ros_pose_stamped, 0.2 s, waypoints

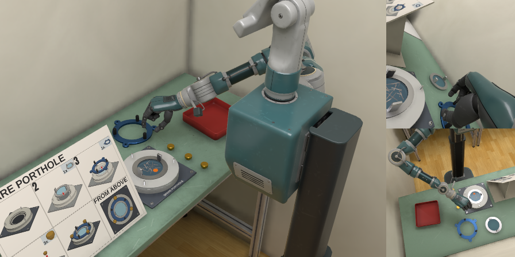R 557 -121 112, 31 27 -91, 67 62 41, 17, tips 15 24 124, 15 69 126, 6 44 74, -10 40 66, -21 39 59. Base. Camera -365 870 1112, 48 -64 -60, -78 -62 3
pose: {position: {x: 0.5569, y: -0.1215, z: 0.1123}, orientation: {x: 0.391, y: 0.896, z: 0.190, w: 0.091}}
gripper: {position: 0.0171}
thumb: {thumb_x: 0.0151, thumb_y: 0.0243, thumb_z: 0.1244}
index: {index_x: 0.0147, index_y: 0.0692, index_z: 0.1257}
middle: {middle_x: 0.0064, middle_y: 0.0436, middle_z: 0.0743}
ring: {ring_x: -0.0097, ring_y: 0.0404, ring_z: 0.0656}
little: {little_x: -0.0214, little_y: 0.0394, little_z: 0.0592}
base: {forward: 0.0000, left: 0.0000, turn_left: 0.000}

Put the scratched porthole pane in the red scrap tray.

pose: {position: {x: 0.5246, y: -0.1016, z: 0.1117}, orientation: {x: 0.230, y: 0.950, z: 0.204, w: 0.056}}
gripper: {position: 0.0176}
thumb: {thumb_x: 0.0152, thumb_y: 0.0243, thumb_z: 0.1244}
index: {index_x: 0.0146, index_y: 0.0688, index_z: 0.1257}
middle: {middle_x: 0.0064, middle_y: 0.0438, middle_z: 0.0745}
ring: {ring_x: -0.0098, ring_y: 0.0404, ring_z: 0.0651}
little: {little_x: -0.0212, little_y: 0.0393, little_z: 0.0590}
base: {forward: 0.0001, left: 0.0000, turn_left: 0.000}
